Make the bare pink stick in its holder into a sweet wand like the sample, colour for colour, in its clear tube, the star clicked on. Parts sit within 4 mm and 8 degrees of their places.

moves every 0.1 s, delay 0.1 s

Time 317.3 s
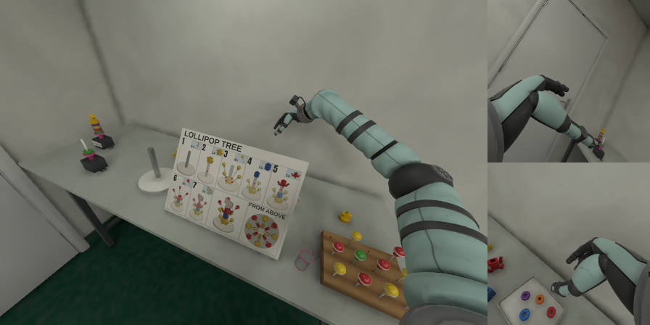C535 R538565400445583504507500600027t513512605i512567605m505536562e596549314 L376551212508500600591541493081t513510603i518411604m503411605e446601134 E476524

R504542497
R504541496
R505541496
R506541496
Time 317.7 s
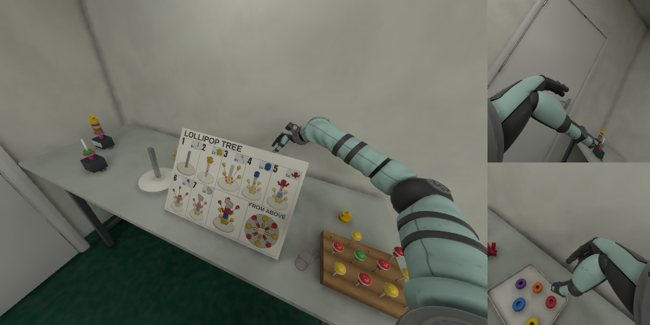C535 R540585399445583505508500600027t513512605i512567605m505536562e600556311 L376551212508500600591541493081t513510603i518411604m503411605e446600134 E476524

R506540495e505513495
R506540494
R506538494
R505531495
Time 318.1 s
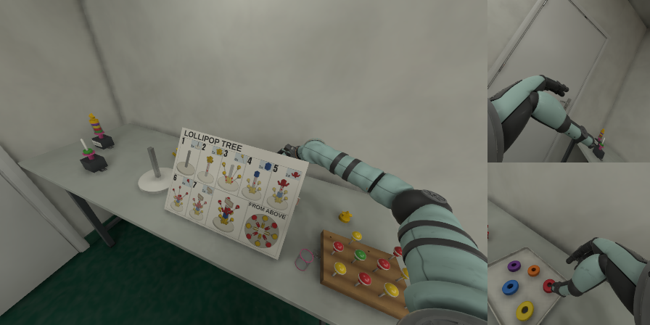C535 R542603398445583505508500600027t513512605i512567605m505536562e603563309 L376550212508500600591541493081t513510603i518411604m503411605e446600133 E476524

R504522496
R502510498
hold
R500498499
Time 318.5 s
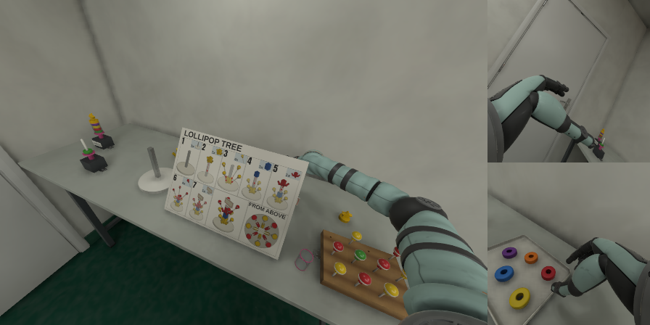C535 R544612397445583505508500600027t513512605i512567605m505536562e603567307 L376550212508500600591541493081t513510603i518411604m503411605e446600133 E476524

hold
R499499499
R494504502
R488510505
R486513505
R488513503
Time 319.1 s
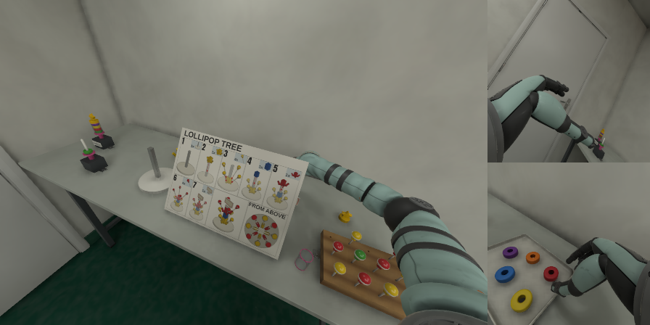C535 R541614398445583504508500600027t513512605i512567605m505536562e601569309 L376550212508500600591541493081t513510603i518411604m503411605e446600134 E476524

R490512502
R491510500
R495505499
hold
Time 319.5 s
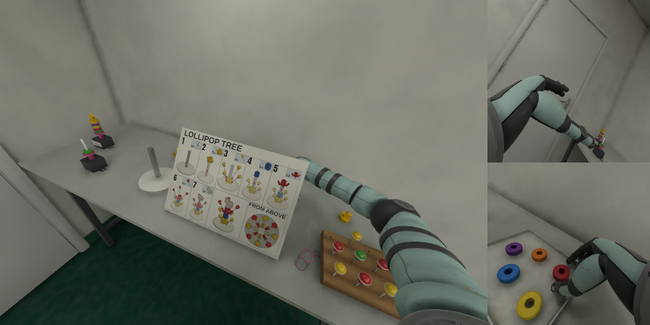C535 R536620399445583504508500600027t513512605i512567605m505536562e596574311 L376550212508500600591541493081t513510603i518411604m503411605e446600133 E476524

hold
hold
Rt500506500i500494500
Rt500512500i500489500
Rt500512500i500488500
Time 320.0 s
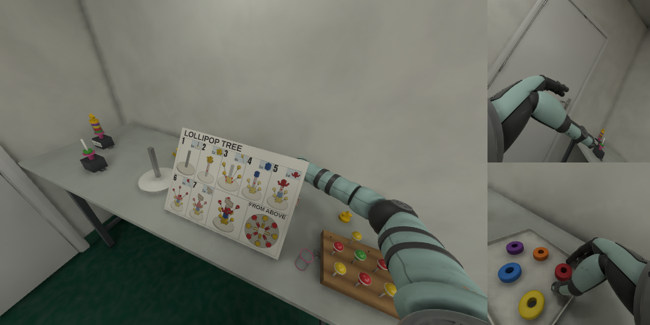C535 R536621399445583505508500600024t513514605i512564605m505536562e596574311 L376550212508500600591541493081t513510603i518411604m503411605e446600133 E476524

Rt500512500i501488500
Rt500501499i501497499
Rt500505498i501493498m500500499
Rt501510496i502489496m500500497
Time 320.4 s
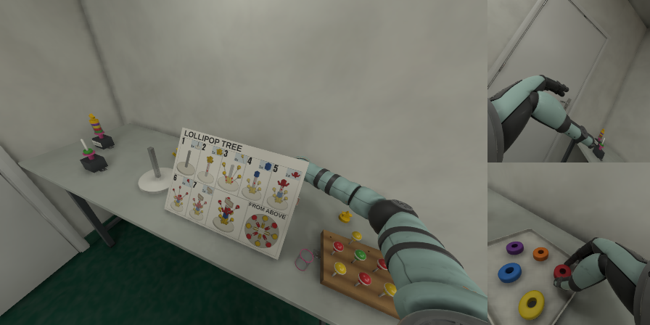C535 R536621399445583505508500600015t513520605i513558606m505536562e596574311 L376550212508500600591541493081t513510603i518411604m503411605e446600133 E476524

Rt501511497
Rt501513497i501489497m500500497
Rm500500497
hold
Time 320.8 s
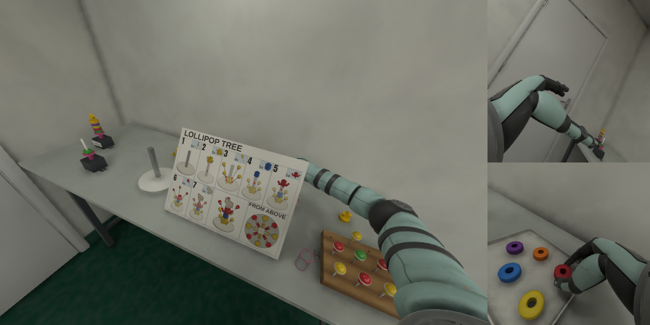C535 R536621399445583505508500600013t513520604i513557605m505536559e596574311 L376550212508500600591541493081t513510603i518411604m503411605e446600133 E476524

Rm500500497
hold
R500493499
R500483499m500500498
